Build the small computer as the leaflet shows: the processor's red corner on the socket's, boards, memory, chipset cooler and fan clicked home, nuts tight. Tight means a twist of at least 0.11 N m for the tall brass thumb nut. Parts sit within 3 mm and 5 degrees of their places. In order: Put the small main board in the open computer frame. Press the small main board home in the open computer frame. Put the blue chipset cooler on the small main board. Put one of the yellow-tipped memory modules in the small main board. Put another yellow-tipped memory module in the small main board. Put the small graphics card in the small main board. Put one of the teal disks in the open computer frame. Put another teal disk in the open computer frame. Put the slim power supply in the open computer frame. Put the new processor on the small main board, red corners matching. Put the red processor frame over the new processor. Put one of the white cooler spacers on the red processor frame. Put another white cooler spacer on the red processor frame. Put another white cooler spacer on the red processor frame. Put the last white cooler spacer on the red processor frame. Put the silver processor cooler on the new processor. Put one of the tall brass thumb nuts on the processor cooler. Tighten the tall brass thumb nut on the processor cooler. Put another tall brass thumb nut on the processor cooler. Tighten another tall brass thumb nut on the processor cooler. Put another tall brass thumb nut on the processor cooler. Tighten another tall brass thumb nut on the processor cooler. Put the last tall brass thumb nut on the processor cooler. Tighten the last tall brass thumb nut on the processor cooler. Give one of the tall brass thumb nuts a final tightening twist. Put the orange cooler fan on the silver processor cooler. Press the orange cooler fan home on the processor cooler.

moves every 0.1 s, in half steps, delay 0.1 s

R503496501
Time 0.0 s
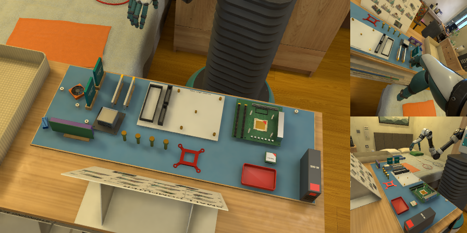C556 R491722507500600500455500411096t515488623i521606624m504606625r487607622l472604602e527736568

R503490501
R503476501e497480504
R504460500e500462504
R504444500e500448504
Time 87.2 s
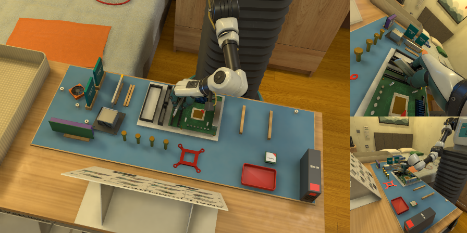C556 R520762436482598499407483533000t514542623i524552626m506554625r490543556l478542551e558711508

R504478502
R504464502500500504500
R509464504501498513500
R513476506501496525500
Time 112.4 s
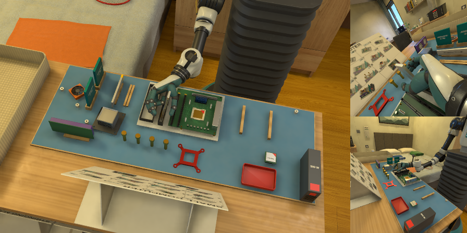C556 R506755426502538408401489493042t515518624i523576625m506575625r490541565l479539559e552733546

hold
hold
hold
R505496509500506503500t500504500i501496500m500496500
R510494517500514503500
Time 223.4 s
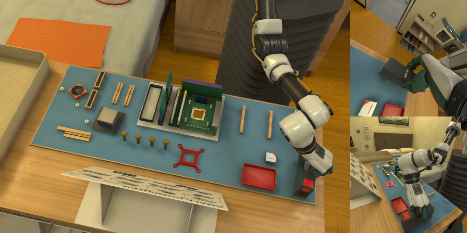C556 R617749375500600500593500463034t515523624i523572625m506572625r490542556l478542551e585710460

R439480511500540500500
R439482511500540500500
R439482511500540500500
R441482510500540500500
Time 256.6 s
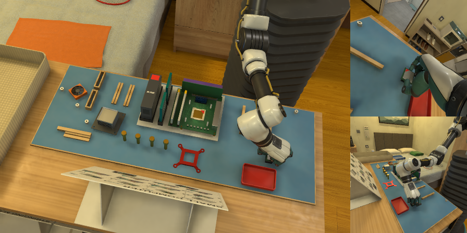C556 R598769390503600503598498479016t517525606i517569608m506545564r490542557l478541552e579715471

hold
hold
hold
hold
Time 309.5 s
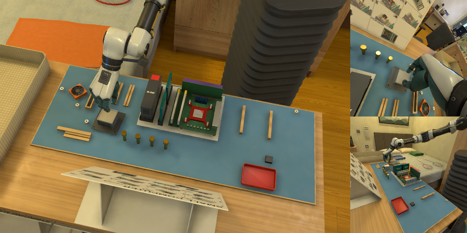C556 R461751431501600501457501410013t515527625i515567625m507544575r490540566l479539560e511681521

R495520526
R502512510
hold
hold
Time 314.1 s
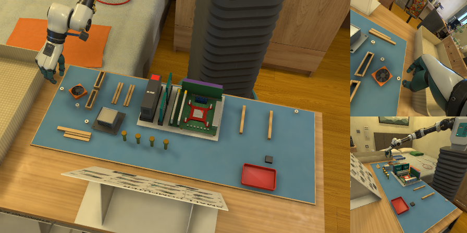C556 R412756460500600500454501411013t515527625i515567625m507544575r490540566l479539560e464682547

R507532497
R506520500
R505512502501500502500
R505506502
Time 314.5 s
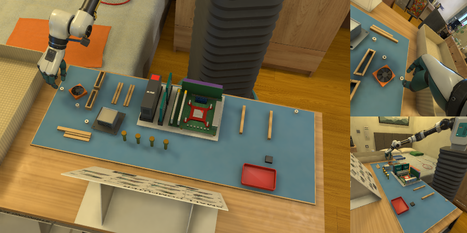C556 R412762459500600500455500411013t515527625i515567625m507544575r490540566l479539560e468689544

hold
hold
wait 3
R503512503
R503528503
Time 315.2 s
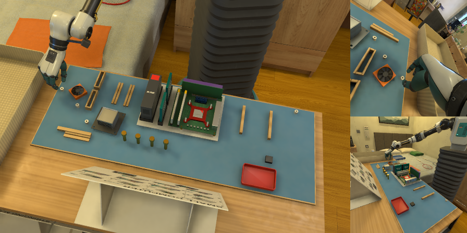C556 R412763459500600500455500411013t515527625i515567625m507544575r490540566l479539560e469690544

R506530504
R505520502
R503510503
R505504502
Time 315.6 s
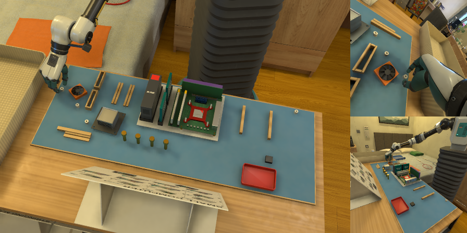C556 R412769459500600500455500411013t515527625i515567625m507544575r490540566l479539560e472695541

hold
hold
R503496503
hold
hold
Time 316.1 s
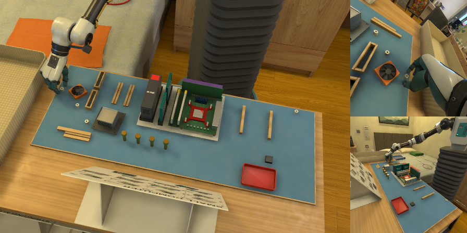C556 R412770460500600500455500411013t515527625i515567625m507544575r490540566l479539560e472695540

hold
Rt500506500i500495500
hold
Rt500506500i500495500
Rt500505500i501494500
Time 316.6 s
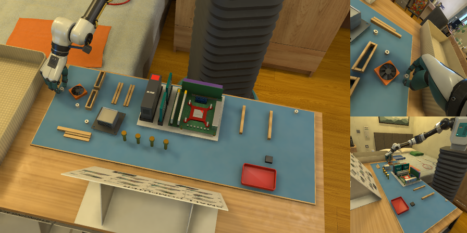C556 R412770460500600500455500411006t515532625i515562626m507544575r490540566l479539560e472695540

Rt500505500i501495500
Rt500505500i501494500
Rt500503499i500497499m499500499r500500499
Rt501503498i500496498m500500498r500501498l500500498
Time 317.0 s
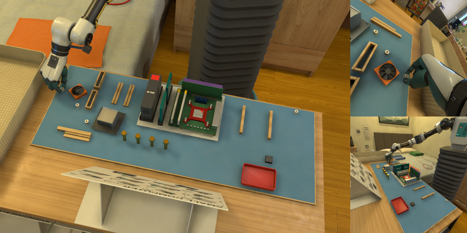C556 R412770460500600500455500411002t514535625i516559626m506544574r490540566l479539560e472695540

R504488500m500500497r500500497
R504474500i500497499m500500497
R505470502r500500498l500501499
hold
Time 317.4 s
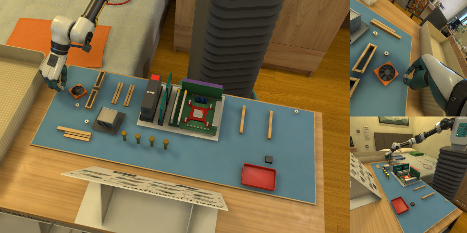C556 R412766459500600500455500411002t515535624i516559626m506544571r490540563l479539557e470693542

R503492503
hold
hold
hold
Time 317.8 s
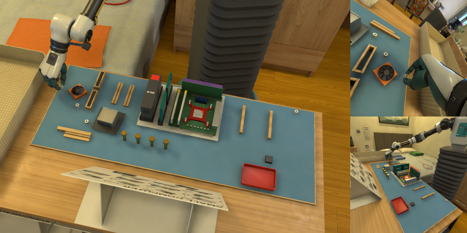C556 R412766460500600500455500411002t515535624i516559626m506544571r490540563l479540557e470692542

hold
R523484497
R542472491500498500500
R567462483500496500500
R584458478500496500500
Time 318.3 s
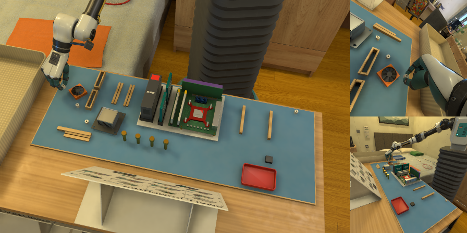C556 R417763458500600500456500410002t515535624i516559626m506544571r490540563l479540557e467689547

R601458472500494500500
R607460470500494500500
R609462469499494498500
R609462469499494498500
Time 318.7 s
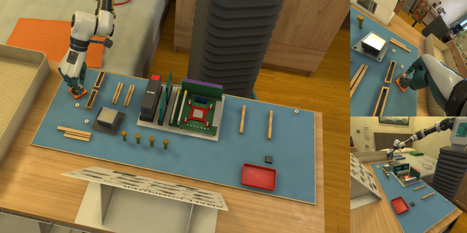C556 R437755452499600500459499409002t515535624i516558626m506544571r490540563l479540557e464683551

R607464470501494497500
R607466470502494499500
R609468469500494500500
R609470469500494500500
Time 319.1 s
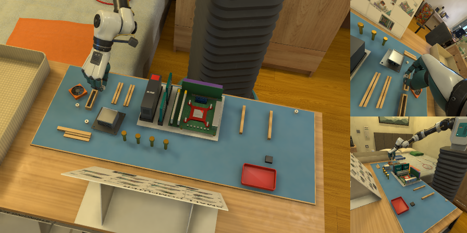C556 R459749446500600500463500407002t515535624i516558626m506544571r490540563l479540557e468691550

R610472468500494500500
R610474467500492500500
R612476466500492500500
R610478467500494500500
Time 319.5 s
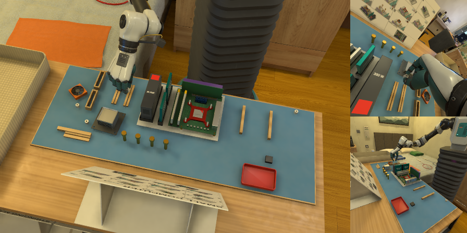C556 R481744440500600500468500405002t515535624i516558626m506544571r490540563l479540557e485711542

R612478468499494498500
R610482468500494500500
R608486467500494500500
R610490467500494500500
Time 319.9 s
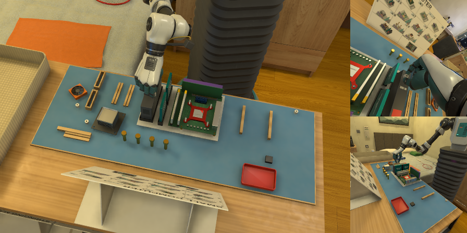C556 R503740433500600499472499404002t515535624i516558626m506544571r490540563l479540557e510724530

R612494468500494500500
R613498470500494500500
R609508469500494500500
R607520470500494500500
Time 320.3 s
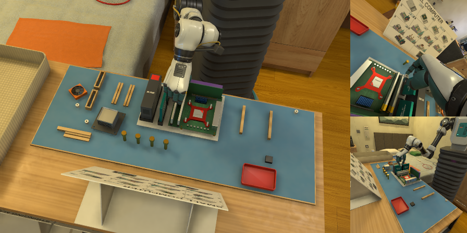C556 R529740426501600499476500403002t515535624i516558626m506544571r490540563l479540557e537726522

R596542475500494500500
R582560478500494500500
R549564488
R524556494
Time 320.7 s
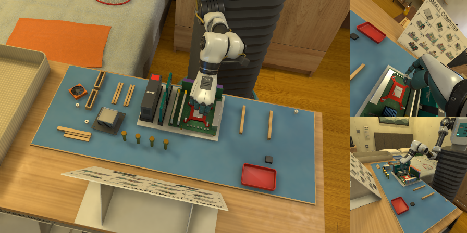C556 R544750421500600500480500402002t515535624i516558626m506544571r490540563l479540557e551725521

R505538502
R502520504
hold
hold
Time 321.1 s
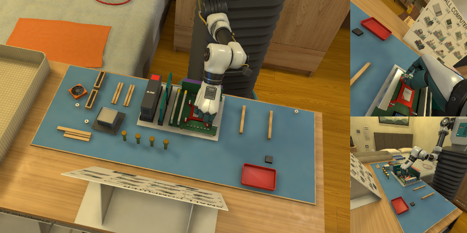C556 R546757421501600500480500402002t515535624i516558626m506544571r490540563l479540557e552726523

hold
hold
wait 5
R500498500
R498498501
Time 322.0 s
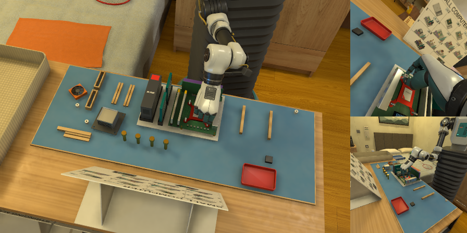C556 R546757421501600500480500402002t515535624i516558626m506544571r490540563l479540557e551726523

hold
hold
hold
R502498504497500499500
R500502506496500500500
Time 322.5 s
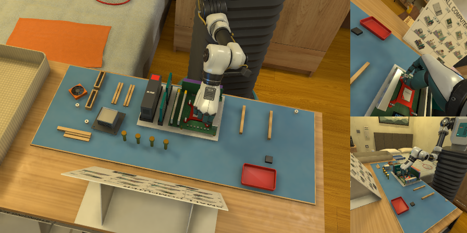C556 R545757421501600499480499402002t515535624i516558626m506544571r490540563l479540557e551726523

R499504507494500500500
R500506504
R501508502
R501508502
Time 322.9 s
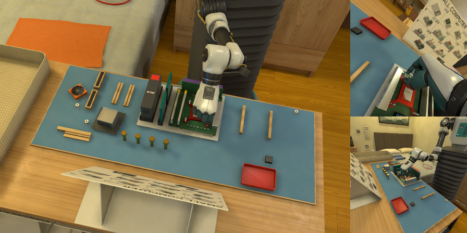C556 R545759422501600497480497402002t515535624i516559626m506544571r490540563l479540557e551727525

R503508501
R503506501
R503506501
R501506502
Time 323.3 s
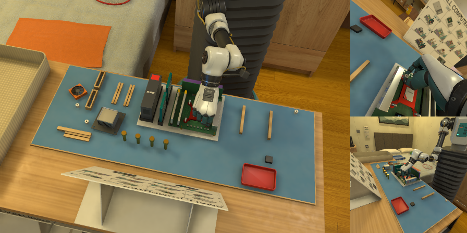C556 R545761421501600497480497402002t515535624i516559626m506544571r490540563l479540557e551727525

R501508502
R501506502
R501504502
hold
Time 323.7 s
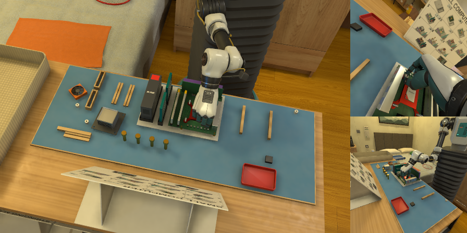C556 R545763421501600497480497402002t515535624i516559626m506544571r490540563l479540557e550728526

R503498503
hold
hold
Rt500502500i500498499m500500499
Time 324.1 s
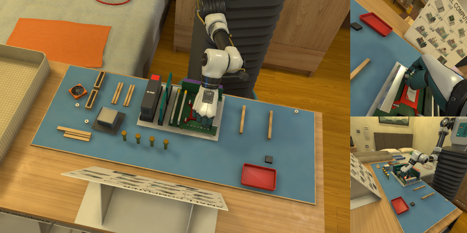C556 R545763421501600497480497402002t515535624i516559626m506544571r490540563l479540557e550728526

Rt500501500i500499500m500500499
Rt500499500i500501500m500500501
Rt500498500i500502500m500500501
Ri500502500
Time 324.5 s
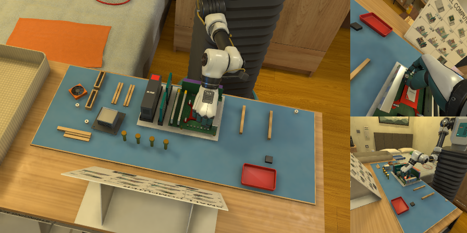C556 R545763421501600497480497402004t515533624i516560626m506544571r490540563l479540557e550728526

hold
Ri499502500r500500501l500500501
Rm500500501r500500502
R501494502i500501500m500500502l500500501
R501484502r500500502l500500501
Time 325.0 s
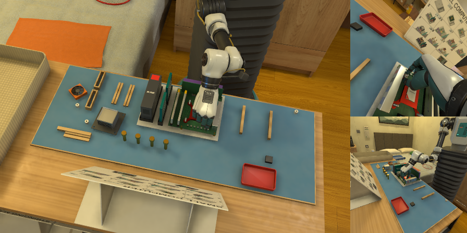C556 R545763421501600497480497402006t515532624i515561626m506544572r490540564l478540558e550728526

R501472502
R503470501m500500501
R503474501l501499501
R501482502
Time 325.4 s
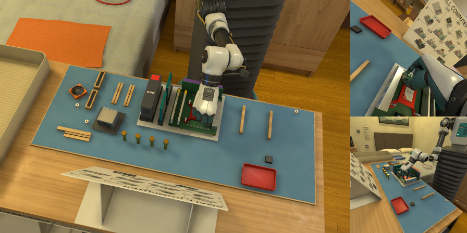C556 R545759421501600497480497402006t515532624i516562626m506544574r490540566l478540559e551727525

R501486502
hold
hold
hold
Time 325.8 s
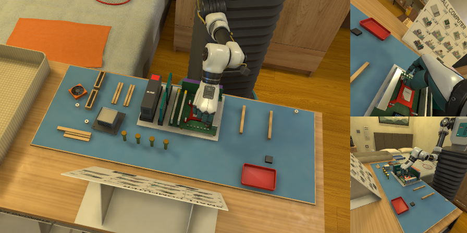C556 R545757421501600497480497402006t515532624i516562626m506544574r490540566l479539560e551727525

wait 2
R493464503t500494500i499505500
R479434507500502500500
R450420510500504500500
R425432517502504499500
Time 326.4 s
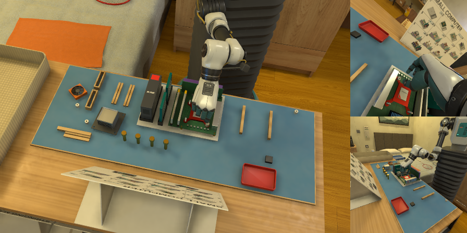C556 R542749422501600496479497402013t515527624i515566626m506544574r490540566l479539560e547727523

R406448518502506499500
R396464520500506500500
R394480521501508502500
R395488523503508501500
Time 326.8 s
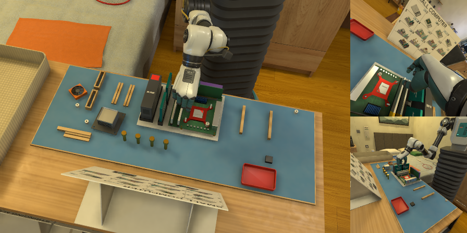C556 R522740425501600497475497403014t515527624i515566626m506544574r490540566l479539560e527726523

R395496523502508499500
R393500524500506500500
R394506521500506500500
R392508522500508500500
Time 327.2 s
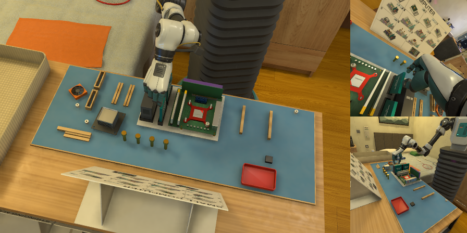C556 R500740429501600498470498405014t515527624i515566626m506544574r490540566l479539560e503720530

R392512522500508500500
R394514521501506502500
R396518520501506502500
R396520520500508500500
